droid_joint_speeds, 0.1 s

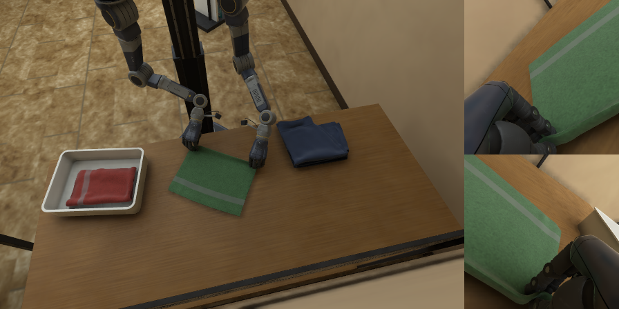R joints -43 -1 -17 71 -54 -77 105, 364 -50 27, 23 -13 -96, 84 -48 26, 0, tips 13 35 124, 25 46 124, 4 50 126, -12 48 122, -28 53 108. L joints 54 11 -47 62 63 -40 -75, 512 209 27, 22 -13 -97, -84 48 -26, 1, tips 14 -35 125, 23 -51 126, 3 -50 126, -13 -47 122, -27 -49 110. Torso joints 759. Base. Camera 1041 16 1079, -50 9 -86, 20 98 -1

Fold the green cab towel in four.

[-0.01, 0.01, -0.02, 0.03, 0.05, -0.04, -0.03, 0.94, -0.007, -0.204, 0.050, 0.013, 0.174, 0.036, -0.001, 0.155, 0.025, -0.006, 0.156, 0.010, -0.005, 0.117, 0.011, 0.02, -0.02, 0.00, 0.05, -0.15, -0.03, 0.11, 0.97, -0.013, 0.221, 0.055, 0.018, -0.197, 0.044, 0.000, -0.156, 0.025, -0.010, -0.141, 0.010, -0.006, -0.132, 0.010, 0.000, 0.000, 0.000, 0.00]
